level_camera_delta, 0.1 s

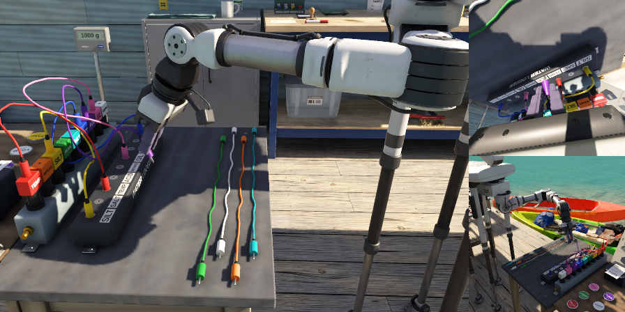R -171 338 699, -43 89 15, -33 0 -94, 13. Base. Camera 479, 0 46 89, 100 1 0

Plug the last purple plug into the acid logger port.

R476493514505486521494 B500500500
